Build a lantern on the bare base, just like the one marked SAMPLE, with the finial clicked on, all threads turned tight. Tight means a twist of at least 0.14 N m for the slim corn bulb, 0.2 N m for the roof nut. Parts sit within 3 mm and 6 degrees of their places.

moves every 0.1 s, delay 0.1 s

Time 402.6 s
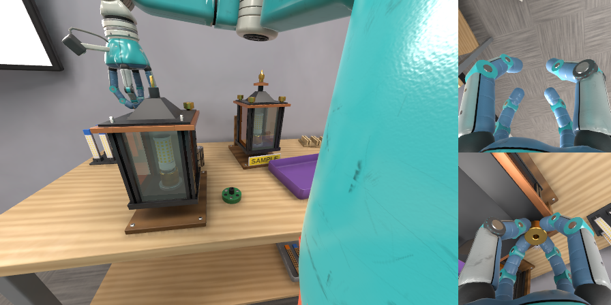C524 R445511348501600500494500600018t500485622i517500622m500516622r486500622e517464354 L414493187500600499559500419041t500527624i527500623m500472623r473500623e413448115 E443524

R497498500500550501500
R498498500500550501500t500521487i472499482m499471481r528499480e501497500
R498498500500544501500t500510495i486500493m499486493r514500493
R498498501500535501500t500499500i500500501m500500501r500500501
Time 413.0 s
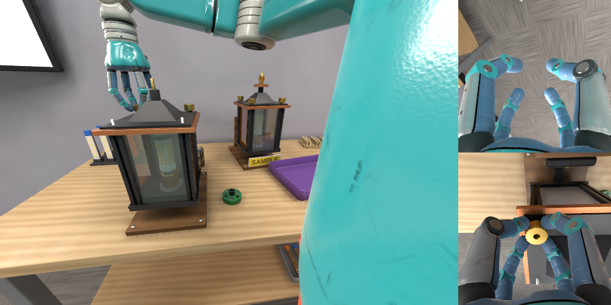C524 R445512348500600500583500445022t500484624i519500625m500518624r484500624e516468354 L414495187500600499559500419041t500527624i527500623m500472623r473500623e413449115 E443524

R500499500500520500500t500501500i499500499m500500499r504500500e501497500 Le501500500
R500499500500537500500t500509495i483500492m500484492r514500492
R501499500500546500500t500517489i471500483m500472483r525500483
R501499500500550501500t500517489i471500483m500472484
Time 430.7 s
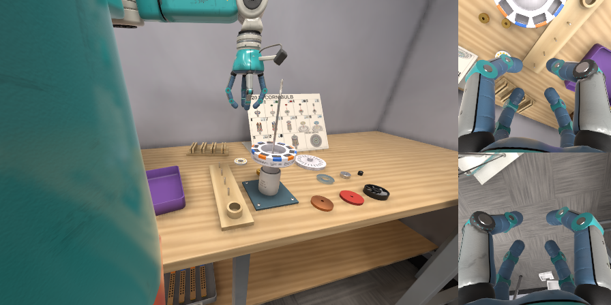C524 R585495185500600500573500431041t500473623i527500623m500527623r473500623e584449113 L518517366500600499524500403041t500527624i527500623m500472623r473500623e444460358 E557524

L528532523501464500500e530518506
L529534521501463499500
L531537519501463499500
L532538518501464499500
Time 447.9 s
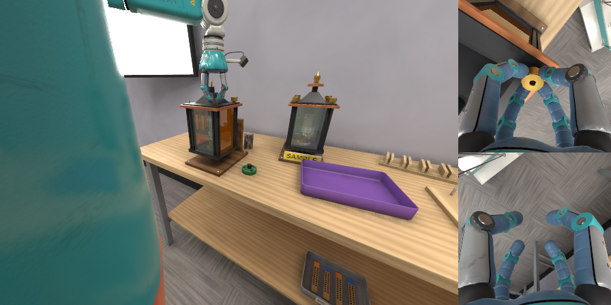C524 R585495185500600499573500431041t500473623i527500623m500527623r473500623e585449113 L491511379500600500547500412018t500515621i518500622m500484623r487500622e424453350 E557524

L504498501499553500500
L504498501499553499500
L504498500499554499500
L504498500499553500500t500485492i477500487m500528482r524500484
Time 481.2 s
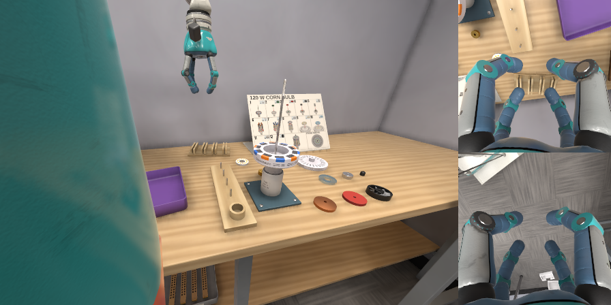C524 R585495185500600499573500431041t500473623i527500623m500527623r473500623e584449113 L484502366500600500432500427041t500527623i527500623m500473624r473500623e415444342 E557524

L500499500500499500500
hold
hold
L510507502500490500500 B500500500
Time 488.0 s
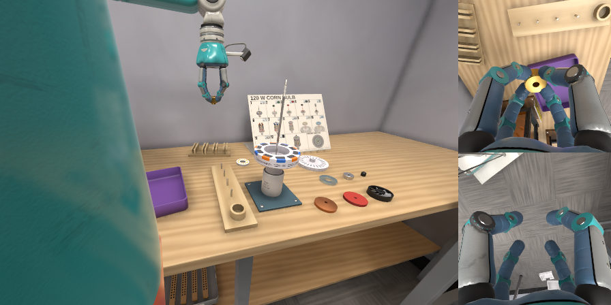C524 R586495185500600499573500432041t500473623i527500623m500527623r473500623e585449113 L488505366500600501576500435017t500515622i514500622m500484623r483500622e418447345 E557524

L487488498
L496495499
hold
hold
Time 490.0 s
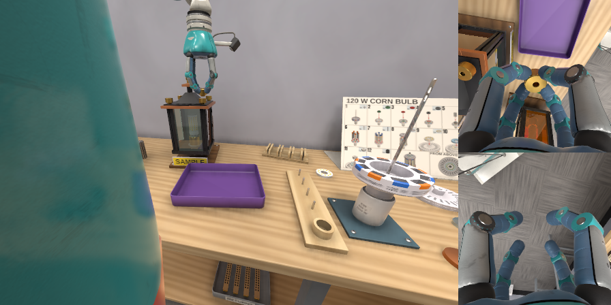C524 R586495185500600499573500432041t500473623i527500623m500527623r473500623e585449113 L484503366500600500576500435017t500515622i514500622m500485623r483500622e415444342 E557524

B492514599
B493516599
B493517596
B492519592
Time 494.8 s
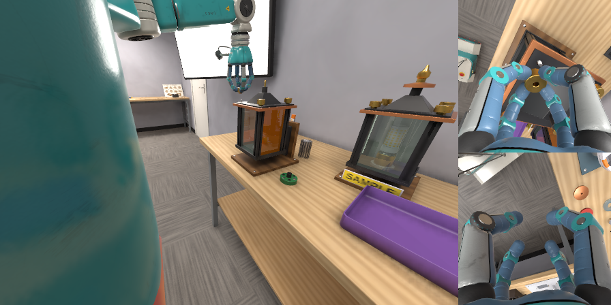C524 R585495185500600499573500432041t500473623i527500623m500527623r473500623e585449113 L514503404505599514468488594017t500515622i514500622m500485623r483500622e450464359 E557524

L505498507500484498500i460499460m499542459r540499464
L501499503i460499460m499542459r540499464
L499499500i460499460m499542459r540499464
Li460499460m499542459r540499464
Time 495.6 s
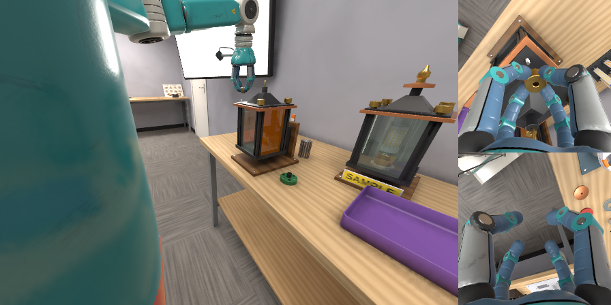C524 R585495185500600499573500432041t500473623i527500623m500527623r473500623e585449113 L516503406505599514455489589017t500515622i514500622m500485623r483500622e453464360 E557524

Li460499460m498542459r540499464
Li460499460m498542459r540499464
Li460499460m498542459r540499464
Li460499460m498542459r540499464
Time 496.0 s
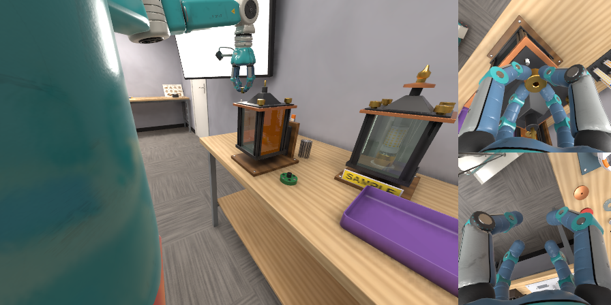C524 R585495185500600499573500432041t500473623i527500623m500527623r473500623e585449113 L516503406504599514455489589017t500515622i514500622m500485623r483500622e453464360 E557524

L499501499i460499460m498542459r540499464
L497509498i460499460m498542459r540499464
L496515497i460499460m498542459r540499464
L497512497t499471479i460499460m498542459r540499464
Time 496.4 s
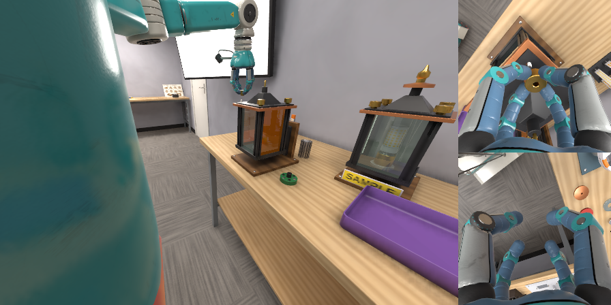C524 R585495185500600499573500432041t500473623i527500623m500527623r473500623e585449113 L515507406505599514455489589017t500515622i514500622m500485623r483500622e451465360 E557524

L498508499t499471479i460499460m498542459r540499464
L500506500t499471479i460499460m498542459r540499464
L500505500t499471479i460499460m498542459r540499464
L500502499t499471479i460499460m498542459r540499464
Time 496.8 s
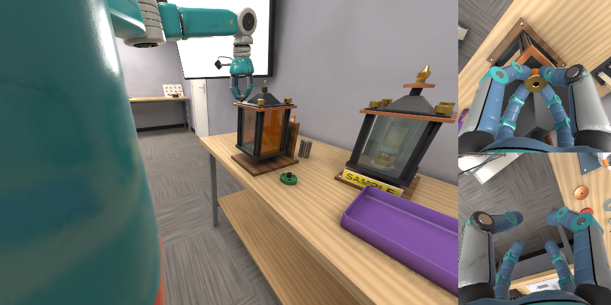C524 R585495185500600499573500432041t500473623i527500623m500527623r473500623e585449113 L515511405505599514455489589017t500515622i514500622m500485623r483500622e450467360 E557524

Lt499471479i460499460m498542459r540499464
Lt499471479i460499460m498541459r540499464
Lt499471479i460499460m498541459r540499464
Lt500480488i470499477m498532477r530499479
Lt500495498i491500496m500509496r508500497
Lt500501500i501500500m500499500r499500500
Lt500502500i502500500m500498500r498500500
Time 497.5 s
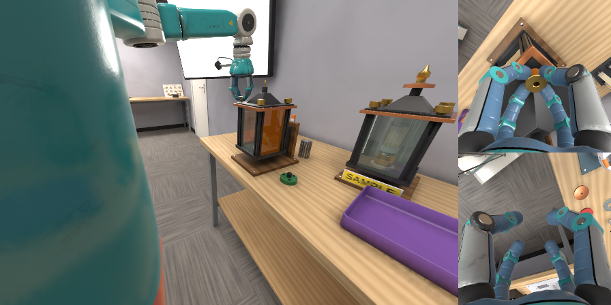C524 R585495185500600499573500432041t500473623i527500623m500527623r473500623e585449113 L515511405505599515455489589020t500517623i516500623m500484623r482500623e450467360 E557524

Lt500503500i502500500m500497500r497500500
Lt500504500i505500500m500495500r496500500
Lt500505500i506500500m500494500r496500500
Lt500503500i506500500m500496500r498500500
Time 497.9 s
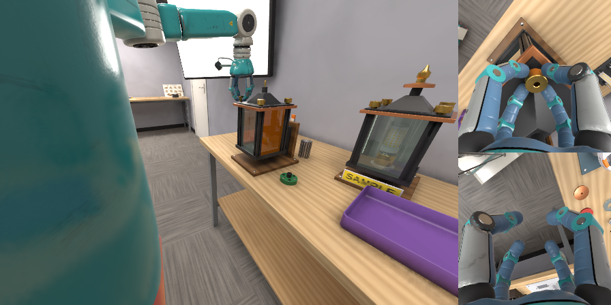C524 R585495185500600499573500432041t500473623i527500623m500527623r473500623e585449113 L515511405505599514455489589029t500522623i520500623m500479623r478500623e450467360 E557524

Li503500500r499500500
hold
L499498500499500500500t500504500i504500500m500496500r495500500
L499495501495500501500
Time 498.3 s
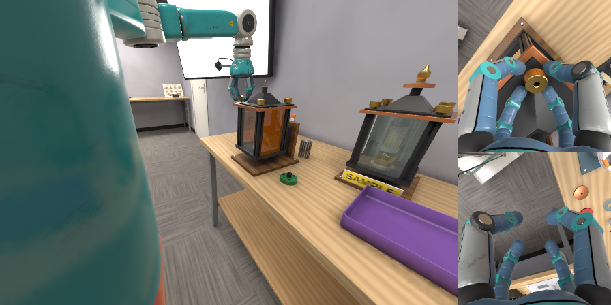C524 R585495185500600499573500432041t500473623i527500623m500527623r473500623e585449113 L515511405504599514455489589033t500523623i523500623m500477623r477500623e450467360 E557524

L500492501491500503500m500496500
L501492501490500503500
L500493501492497502500
L499496500496487501500
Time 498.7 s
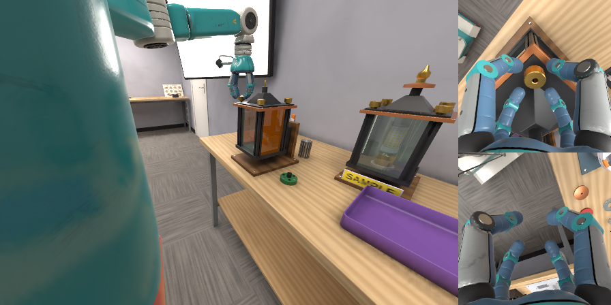C524 R585495185500600499573500432041t500473623i527500623m500527623r473500623e585449113 L515508406501600501454500589041t500527623i527500623m500473623r473500623e458467360 E557524

L499498499499476501500
L499499499500466500500
L500499500501461500500
L499498500501458500500
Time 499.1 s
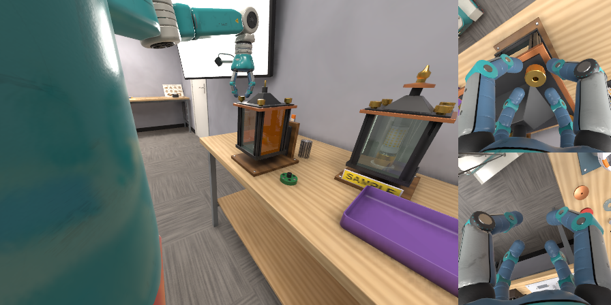C524 R585495185500600499573500432041t500473623i527500623m500527623r473500623e585449113 L515508405500600500423500564041t500527623i527500623m500473623r473500623e459467360 E557524

L499498499500458500500
L499499500500458500500
L500499500501460500500
L500498500501467500500
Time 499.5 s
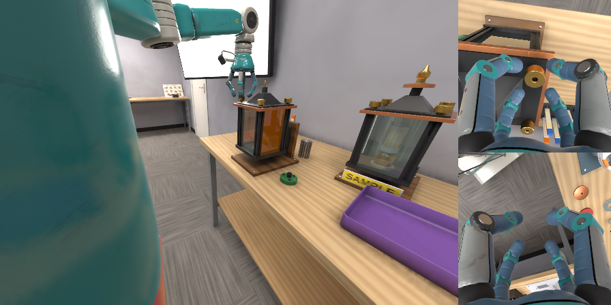C524 R585495185500600499573500432041t500473623i527500623m500527623r473500623e585449113 L515508406500600500400500505041t500527623i527500623m500473623r473500623e459467360 E557524

L499498499500476499500
L499499499500487499500
hold
hold
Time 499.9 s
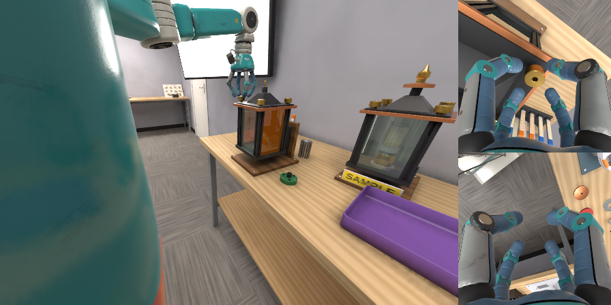C524 R585495185500600499573500432041t500473623i527500623m500527623r473500623e585449113 L515508405500600500403500475041t500527623i527500623m500473623r473500623e459467360 E557524

L500502500t500499500i498500500m500502500r501500500
L500505500t500496500i495500500m500505500r504500500
L500504499
Lt500496500i495500500m500505500r504500500
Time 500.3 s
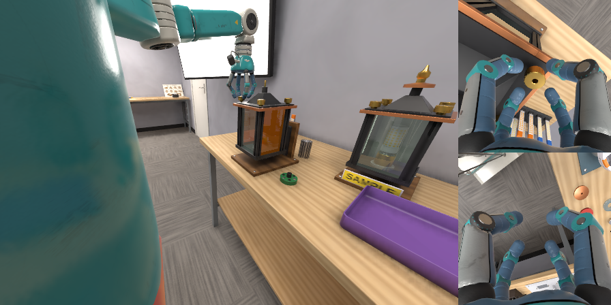C524 R585495185500600499573500432041t500473623i527500623m500527623r473500623e585449113 L515510406500600500403500475036t500525623i525500623m500475623r474500623e459468360 E557524

Lt500496500i495500500m500505500r504500500
Lt500496500i495500500m500505500r504500500
Lt500496500i495500500m500505500r504500500
Lt500496500i495500500m500505500r504500500
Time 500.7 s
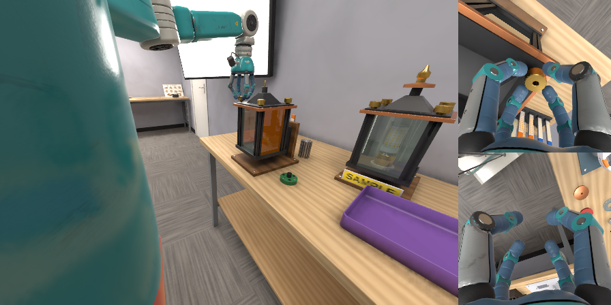C524 R585495185500600499573500432041t500473623i527500623m500527623r473500623e585449113 L515510405500600500403500475026t500520623i519500623m500481623r479500623e458468360 E557524

Lt500496500i495500500m500505500r504500500
Lt500499500i494500500m500501500r504500500
L499499500t500488494i482500490m500519490r517500491
Lt500476484i467500474m500534474r533500476
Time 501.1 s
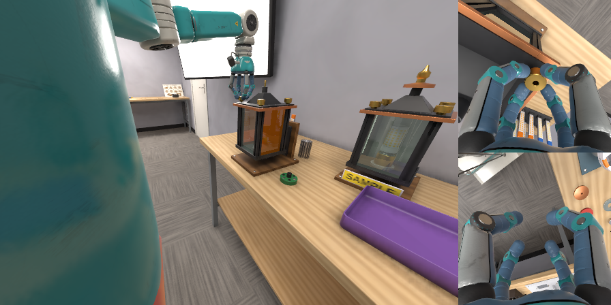C524 R585495185500600499573500432041t500473623i527500623m500527623r473500623e585449113 L515510405500600500403500475021t500517623i515500624m500483624r481500623e458468360 E557524

Lt500469475i459500458m500542459r541500461
Lt500470477i460500461m500541461r540500463
Li461500463m500540463
Li462500463
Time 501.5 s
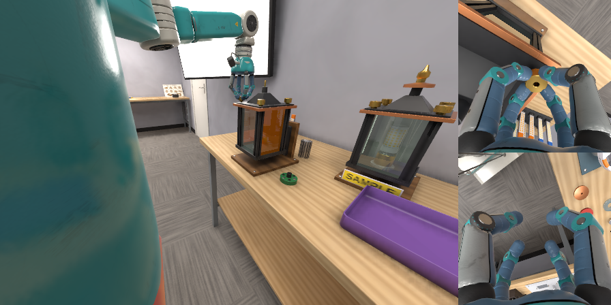C524 R585495185500600499573500432041t500473623i527500623m500527623r473500623e585449113 L515510405500600500403500475017t500515622i513500622m500485622r482500622e458468360 E557524

hold
hold
L499498501t500474481i464500468m500538467r538500468
L499499501500502500500t500475483i466500471m500536470r536500471
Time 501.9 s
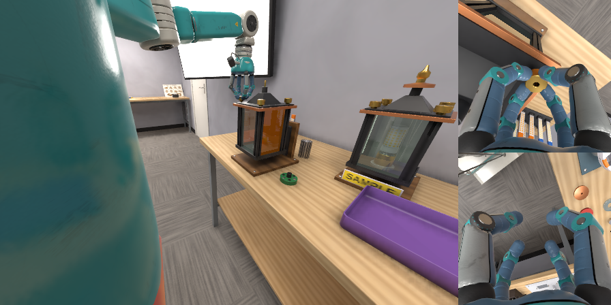C524 R585495185500600499573500432041t500473623i527500623m500527623r473500623e585449113 L515510405500600500403500475017t500515622i513500622m500485622r482500622e458468360 E557524

L499499501500513500500t500476484i467500473m499535472r535500473
L499499501500527500500t500477485i468500475m499534474r534500475
L499499501500540500500i469500476m499533475r533500476
L500499500500549500500t500478486m499532476
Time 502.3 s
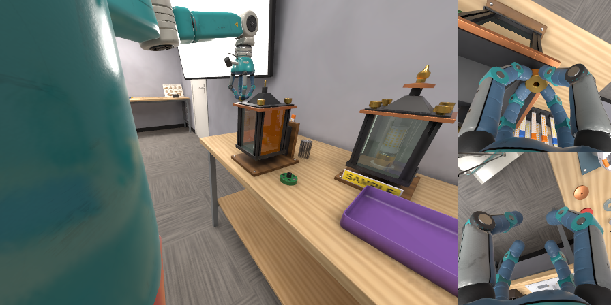C524 R585495185500600499573500432041t500473623i527500623m500527623r473500623e585449113 L515510405500600500400500503017t500516622i513500622m500485622r482500622e458468360 E557524

L500499500500553500500i470500477m499532476r532500477
L501499500500553500500
L501499500499554500500t500479486m499531477
L501499500499553500500m499531477
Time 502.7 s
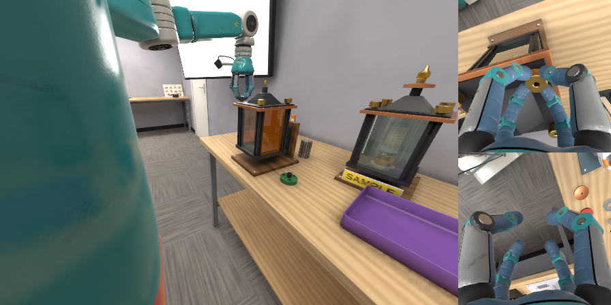C524 R585495185500600499573500432041t500473623i527500623m500527623r473500623e585449113 L515510405500600500432500573017t500516622i514500622m500485622r482500622e458468360 E557524

L502499499500553500500t500479487i471500478m499531478
L502499499500554500500m499531478r532500478
L502499499499554500500m499531478
L502499498499554500500m499531478
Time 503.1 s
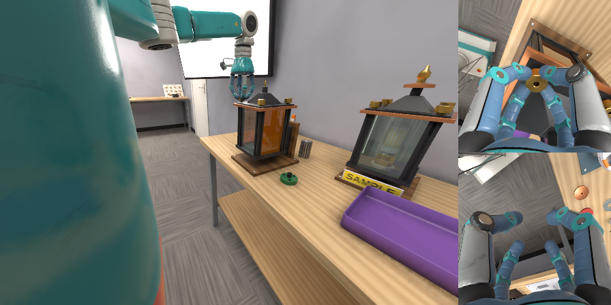C524 R585495185500600499573500432041t500473623i527500623m500527623r473500623e585449113 L514510406500600500515500599018t500516622i514500622m500485622r482500622e458467360 E557524

L502499498500554500500m499531478
L502499497500555500500m498530478r532500477
L502499497499555500500m498530478
L502499497499554501500m498530478
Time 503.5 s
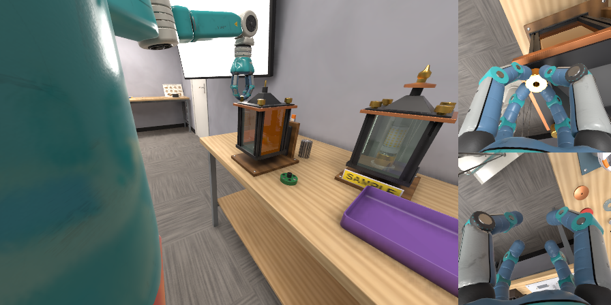C524 R585495185500600499573500432041t500473623i527500623m500527623r473500623e585449113 L514510406500600500582500557018t500516622i514500622m500485622r482500622e458467360 E557524

L502499496499553501500m498530478
L501499496499554500500m498531478r531500478
L501499496499555500500m498531478
L500499497499554500500i469500477m498531478r530500479
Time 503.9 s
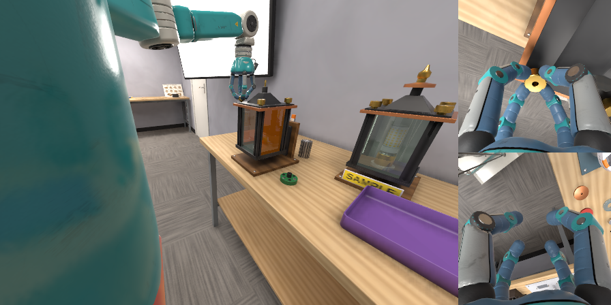C524 R585495185500600499573500432041t500473623i527500623m500527623r473500623e585449113 L515511406500600501598500480018t500516622i515500622m500485622r483500622e458467360 E557524

L500499497499554501500m498531478
L500499497499554501500m498531478
L500499497499553500500m498531478
L499499497499553500500m498531477
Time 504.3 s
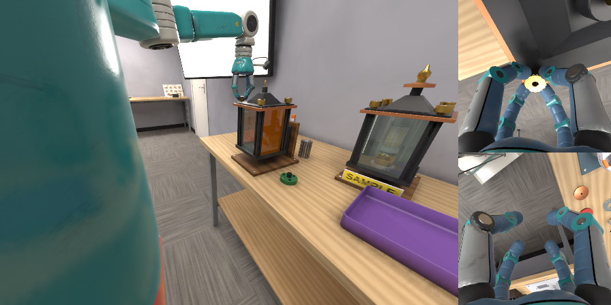C524 R585495185500600499573500432041t500473623i527500623m500527623r473500623e585449113 L515511406500600500554500416018t500516622i515500622m500485623r483500622e458467360 E557524

L499499497499554500500m498531477
L499499497499554501500m498531477
L499499497499554501500m498531478
L499499498499552501500t500484491i476500484m499525484r524500485
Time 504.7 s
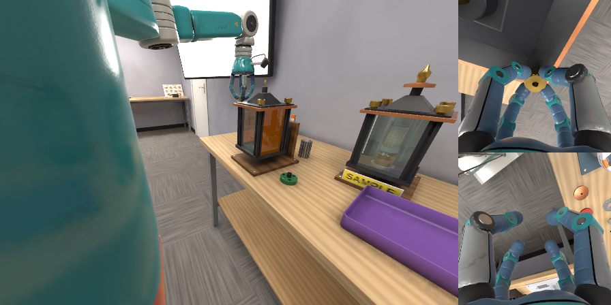C524 R585495185500600499573500432041t500473623i527500623m500527623r473500623e585449113 L515511405500600500485500401018t500516622i514500622m500485622r483500622e458467360 E557524

L499499498499544500500t500494497i491500496m499509496r509500496
L499499498500532500500t500501500i501500500m500499500r499500500
L499499499500506500500t500502500i502500500m500498500r499500500
L499499499500479500500t500503500i503500500m500497500r498500500
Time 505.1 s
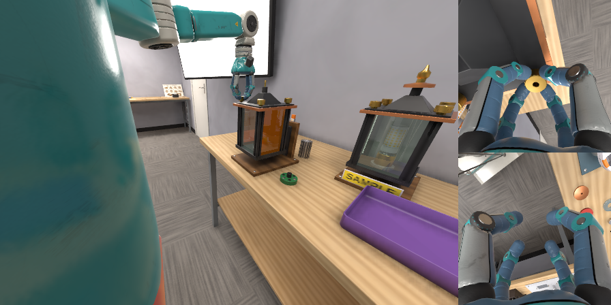C524 R585495185500600499573500432041t500473623i527500623m500527623r473500623e585449113 L515511405500600500438500422022t500518622i516500623m500482623r480500623e458467360 E557524

L499499499500461500500t500504500i504500500m500497500r497500500
L499498500500451500500t500506501i509500500m500492500r493500500
L499496500501446500500t500506501m500492500r494500501
L499496499501446500500m500495500r497500501
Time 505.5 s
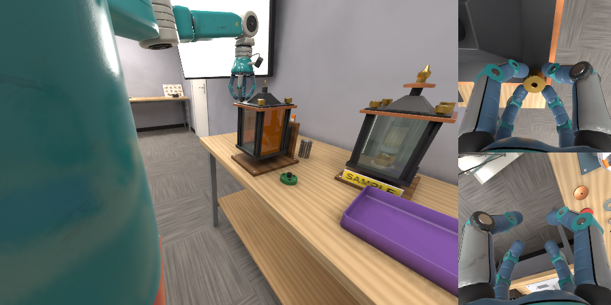C524 R585495185500600499573500432041t500473623i527500623m500527623r473500623e585449113 L515510405500600500503500400034t500523623i523500623m500476623r475500623e458467360 E557524

L499497499500446500500
L500498500500446499500t500501500
L500498500501447499500
L499499499501446500500
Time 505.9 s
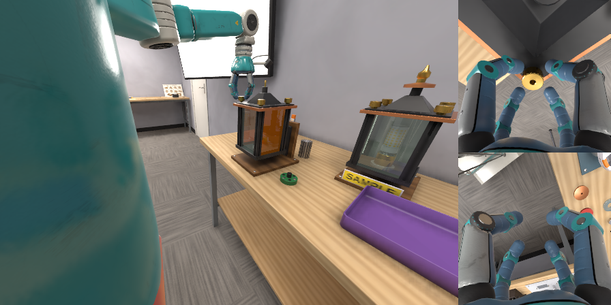C524 R585495185500600499573500432041t500473623i527500623m500527623r473500623e585449113 L515510405500600500568500427038t500526623i525500623m500474623r474500623e458467360 E557524

L499499499501446500500
L500499500500446500500
L500498500500446500500r499500500
L500498499501447500500
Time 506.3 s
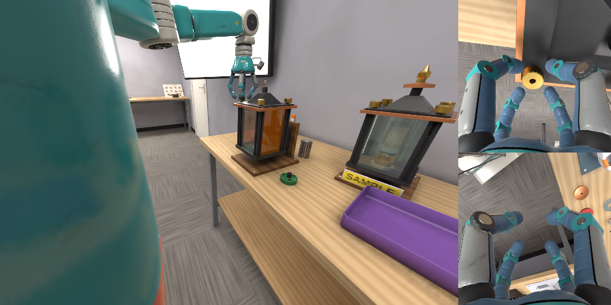C524 R585495185500600499573500432041t500473623i527500623m500527623r473500623e585449113 L515510405500600500599500511039t500526623i526500623m500474623r474500623e459467360 E557524

L499498499501446500500
L499499500501446500500
L499499500501446499500
L500499500501446499500
